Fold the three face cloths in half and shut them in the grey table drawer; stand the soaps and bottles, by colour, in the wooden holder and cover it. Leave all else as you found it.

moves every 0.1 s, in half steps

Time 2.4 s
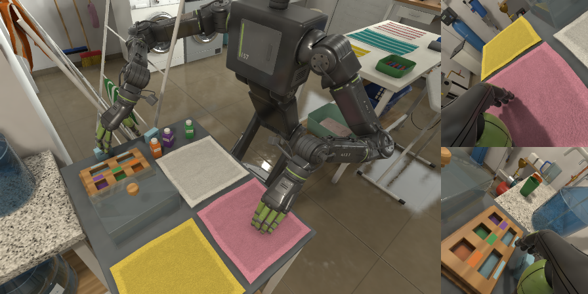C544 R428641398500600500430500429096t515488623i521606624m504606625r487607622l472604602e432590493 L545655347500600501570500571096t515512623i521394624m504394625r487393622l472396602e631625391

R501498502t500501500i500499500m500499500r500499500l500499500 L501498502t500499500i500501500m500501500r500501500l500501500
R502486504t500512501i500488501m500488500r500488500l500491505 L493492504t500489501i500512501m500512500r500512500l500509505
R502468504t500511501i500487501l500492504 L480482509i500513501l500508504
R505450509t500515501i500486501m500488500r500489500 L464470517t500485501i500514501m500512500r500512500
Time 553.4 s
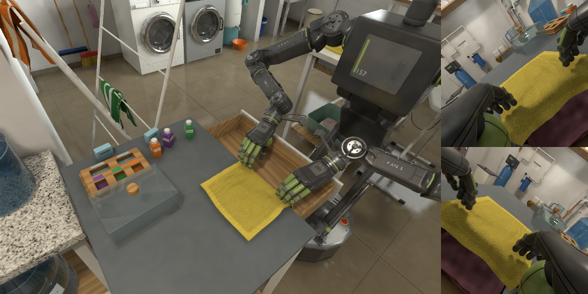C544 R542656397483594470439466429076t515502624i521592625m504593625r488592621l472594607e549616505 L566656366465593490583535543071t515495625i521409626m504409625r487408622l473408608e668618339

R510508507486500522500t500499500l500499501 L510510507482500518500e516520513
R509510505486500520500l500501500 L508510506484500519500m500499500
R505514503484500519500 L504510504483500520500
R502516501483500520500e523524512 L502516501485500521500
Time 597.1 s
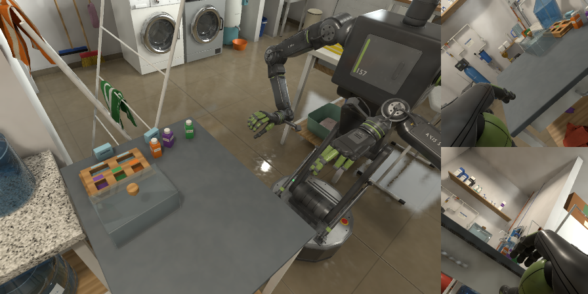C544 R549668450429542444467409474045t515517625i521577625m504577625r488577622l472579610e576621538 L587630370475596487584528546096t515512623i524396625m507394626r490459566l479461560e671604331

B502498497
B508493491
B517485482
B525477473
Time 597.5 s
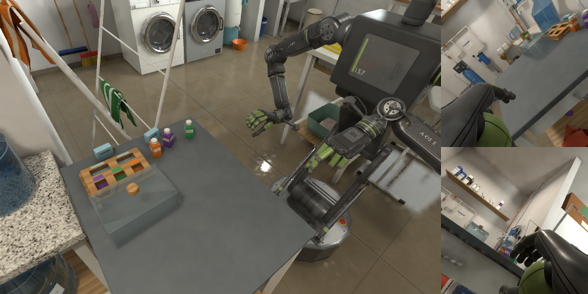C544 R545668453427541446467409475045t515517625i521577625m504577625r488577622l472579610e574621540 L582629372474596487585529544096t515512623i524396625m507394626r490459566l479461560e664604331

B532470465
B537465459
B542460454
B546456449
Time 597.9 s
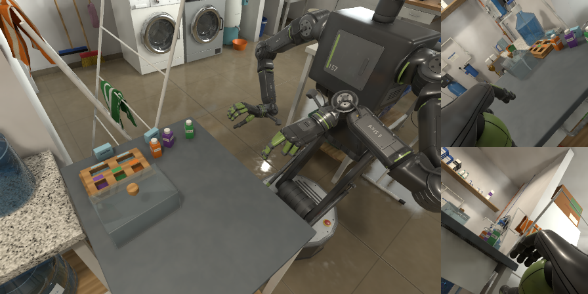C544 R526668466422541454464409479045t515517625i521577625m504577625r488577622l472579610e563621552 L555630382474596490590528535096t515512623i524396625m507394626r490459566l479461560e627604333

B547454447
B547453446
B547454447
B545457450
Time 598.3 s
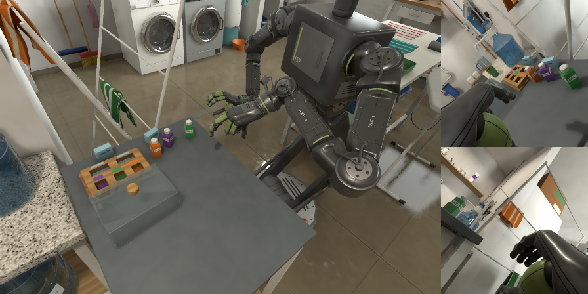C544 R502668490415542467461409485045t515517625i521577625m504577625r488577622l472579610e552621569 L516630402473596494594528520096t515512623i524396625m507394626r490459566l479461560e580604343

B541461453
B536465459
B531471466
B524478474
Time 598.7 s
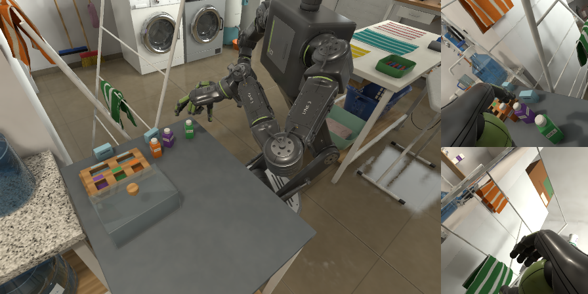C544 R483669515412542479459409491045t515517625i521577625m504577625r488577622l472579610e545621583 L484630427472596498596528506096t515512623i524396625m507394626r490459566l479461560e544604356

B516485481
B508492491
hold
hold
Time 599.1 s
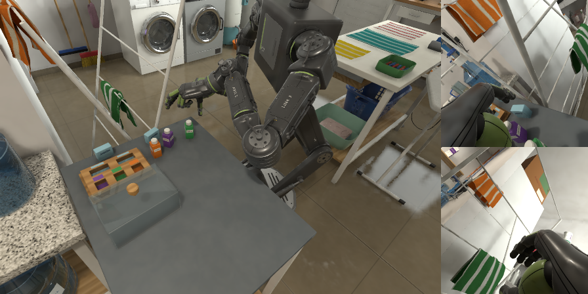C544 R479668522411542482459409492045t515517625i521577625m504577625r488577622l472579610e544621588 L478630433472596499596528503096t515512623i524396625m507394626r490459566l479461560e535604360

hold
hold
hold
hold
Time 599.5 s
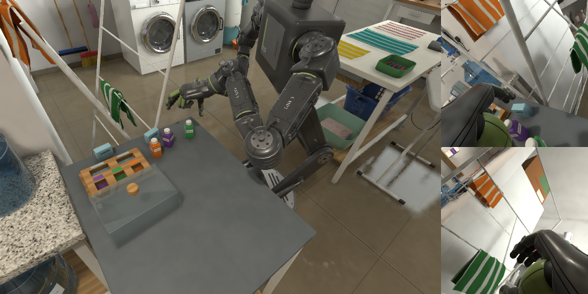C544 R480668521411542482459409492045t515517625i521577625m504577625r488577622l472579610e544621587 L478630433472596499596528503096t515512623i524396625m507394626r490459566l479461560e535604360

hold
hold
hold
E510497
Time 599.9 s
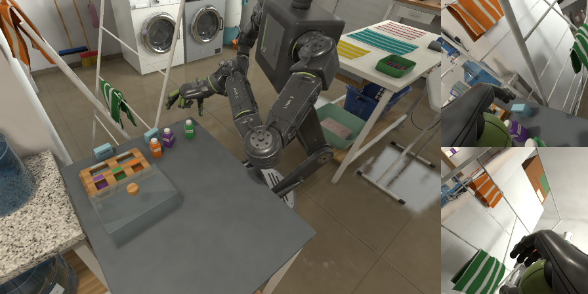C544 R479668521411542482459409492045t515517625i521577625m504577625r488577622l472579610e544621588 L478630433472596499596528503096t515512623i524396625m507394626r490459566l479461560e535604360

E536491
E569483
E596477
E605475
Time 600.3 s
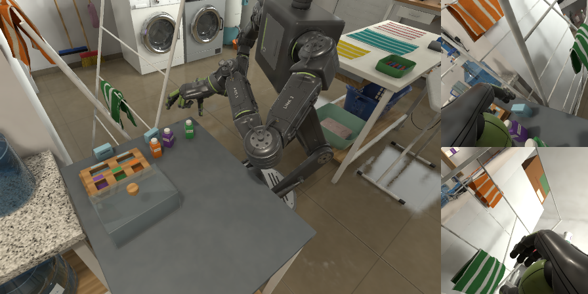C544 R479668521411542482459409492045t515517625i521577625m504577625r488577622l472579610e544621588 L478630433472596499596528503096t515512623i524396625m507394626r490459566l479461560e535604360

E594477
E563484
hold
hold
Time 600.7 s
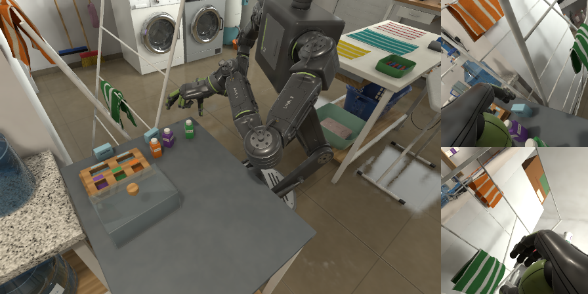C544 R479668521411542482459409492045t515517625i521577625m504577625r488577622l472579610e544621588 L478630433472596499596528503096t515512623i524396625m507394626r490459566l479461560e535604360

hold
hold
hold
hold
L491494487501494498500t500497501i500503501m500503500
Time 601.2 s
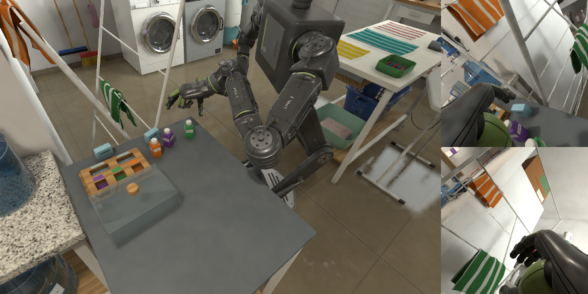C544 R479668521411542482459409492045t515517625i521577625m504577625r488577622l472579610e544621588 L478630433472596499596528503096t515512623i524396625m507394626r490459566l479461560e535604360

L481490474502488497500t500489501i500512500m500512499
L469488459502482494500t500489501i500511500m500511500
L460486448502478494500t500489500i500508499m500511500
L456486443504476493500t500490501i500501500m500504500r500500499l500500499
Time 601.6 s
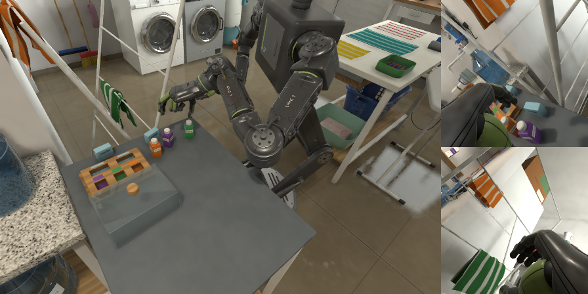C544 R479668521411542482459409492045t515517625i521577625m504577625r488577622l472579610e544621588 L470628423477597497596523517077t515499624i523408625m507406625r490459566l479461560e535602359

L456486443504474493500t500497500i500501500m500503500r500501500l500499500
L455488445503474492500l500499500
L455492445503474492500m500501500r500500501l500500501e487484501
L455496445503476495500e491484499
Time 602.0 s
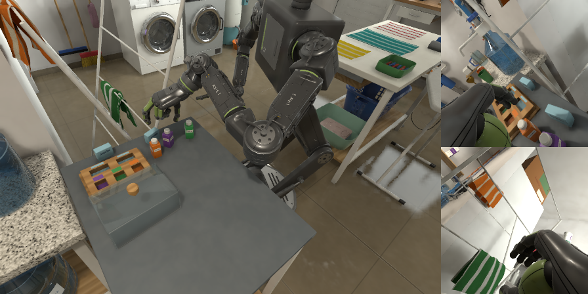C544 R479668521411542482459409492045t515517625i521577625m504577625r488577622l472579610e544621588 L460626411484599496592517536074t515497624i523409625m506408625r490460566l479461560e533599359

L455496445504478498500l500501500
L456496443505476496500
L456498443505476496500
L455496445507476497500
